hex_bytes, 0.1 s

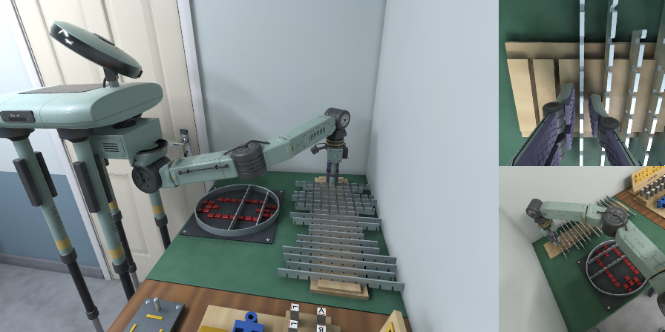R 286 520 967, -1 100 0, -22 0 -97, 15. Base. Camera 1444, -3 41 91, 100 7 0

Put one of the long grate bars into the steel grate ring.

8017FE806800800800E00800800800
